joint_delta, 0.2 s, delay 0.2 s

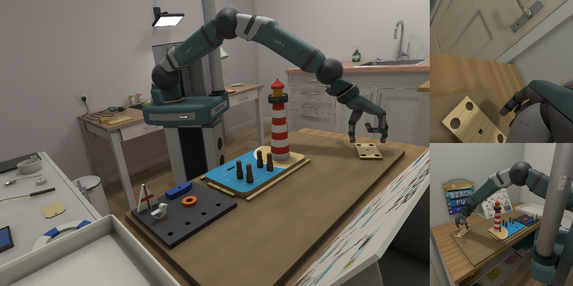R joints -83 57 69 17 -12, 138 723 924, 12 0 -99, -5 100 0, 43, tips 15 7 125, 15 87 126, 6 43 74. Torso joints 670. Base. Camera 1003 603 1239, -86 -39 -34, -37 92 -12

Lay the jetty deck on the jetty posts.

R497530490480499499t500500500i500499500m500500500 B500500500
